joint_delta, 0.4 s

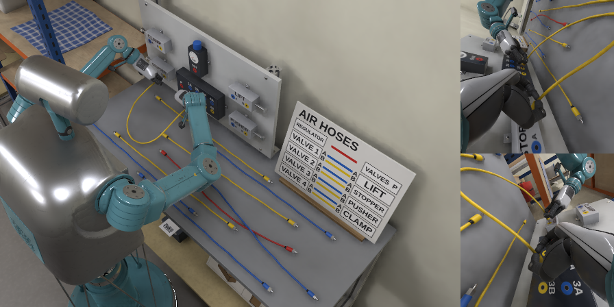R joints 68 0 -63 65 56 -47 -38, 589 131 106, 44 12 -89, 8 98 17, 0, tips 18 37 106, 19 54 108, 6 45 63. L joints 47 36 -11 76 75 -84 -88, 590 322 113, 44 0 -90, -7 100 -4, 0, tips 18 -37 106, 19 -54 108, 7 -45 63. Torso joints 301. Base. Camera -204 -852 1337, 46 44 -77, 69 -72 0

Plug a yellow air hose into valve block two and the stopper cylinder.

R514488512437542512440500t500510495i502490494m500500500 L539481484441489506477500t501489495i502510494m500500500
